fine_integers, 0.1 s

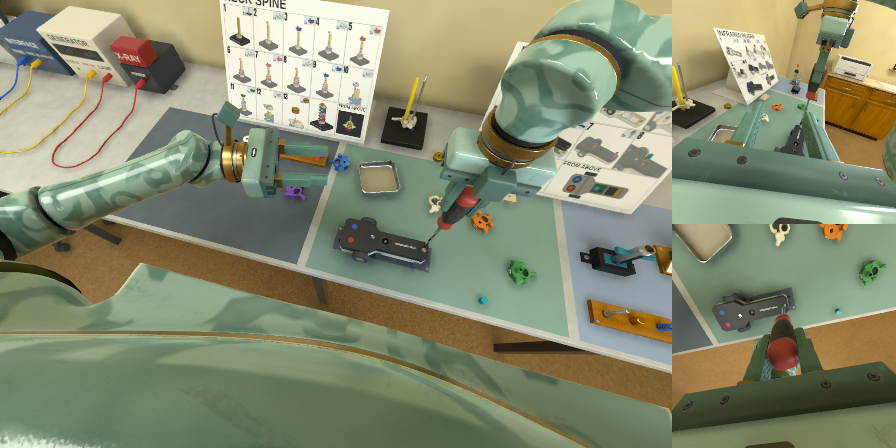R 369 -117 1019, -3 0 -100, -1 -100 0, 28. L 394 114 1013, 27 -96 -7, -96 -27 -2, 50. Base. Camera 124 16 1362, 43 11 -90, 25 -97 0
36909,-11706,101864,31400,-117,-518,2847,39450,11413,101302,14618,-11319,13757,5005,0,0,0

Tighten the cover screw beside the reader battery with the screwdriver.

36774,-11414,101923,30242,8124,-500,7,39441,11389,101307,14620,-11348,13761,5005,2,2,0
